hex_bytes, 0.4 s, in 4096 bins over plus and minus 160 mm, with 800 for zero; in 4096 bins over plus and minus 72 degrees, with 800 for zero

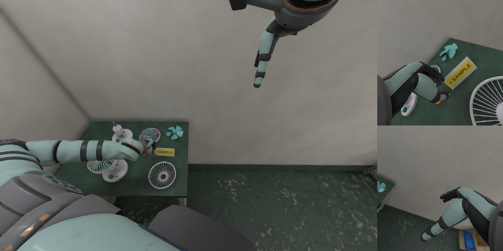R 152 134 279, 0 100 0, 38 0 93, 81, tips 13 -10 103, 18 89 104, 3 90 105. L -191 578 352, 3 100 1, -8 1 -100, 24, tips 13 -21 104, 18 -58 105, 3 -57 105. Base. Camera 665, -1 74 67, 100 2 0

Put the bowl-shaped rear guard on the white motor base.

800800800800800800000800800800800800800800800800AF990582E7F27DF9BDB38800800800800800800800800800800800800
